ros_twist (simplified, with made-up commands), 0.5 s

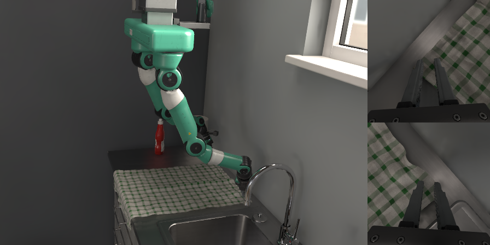R 417 -186 30, 36 35 -86, 70 -71 0, 19. L 420 197 31, 36 -35 -86, -70 -72 0, 20. Base. Camera -428 -1568 927, 32 89 -33, 94 -32 6

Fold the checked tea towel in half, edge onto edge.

right_twist: {linear: {x: 0.024, y: -0.026, z: 0.034}, angular: {x: -0.05, y: 0.06, z: -0.06}}
right_gripper: {position: 0.041}
left_twist: {linear: {x: 0.027, y: 0.026, z: 0.036}, angular: {x: 0.04, y: 0.05, z: 0.15}}
left_gripper: {position: 0.041}
cmd_vel: {linear: {x: 0.000, y: 0.000}, angular: {z: 0.000}}
